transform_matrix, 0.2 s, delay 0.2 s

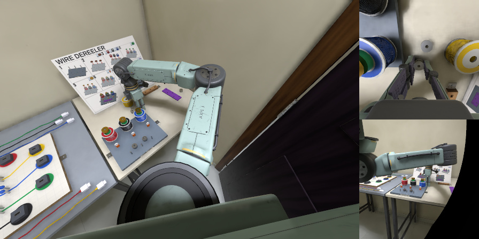R 742 136 800, 0 0 -100, 84 55 0, 21. Base. Head -10 54. Camera 228 -12 1337, 58 -10 -81, -17 -99 0
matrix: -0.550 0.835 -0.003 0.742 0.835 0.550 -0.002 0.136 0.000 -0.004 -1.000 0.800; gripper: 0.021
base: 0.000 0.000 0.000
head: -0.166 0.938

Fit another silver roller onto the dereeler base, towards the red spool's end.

matrix: -0.550 0.835 -0.003 0.742 0.835 0.550 -0.002 0.136 0.000 -0.004 -1.000 0.828; gripper: 0.013
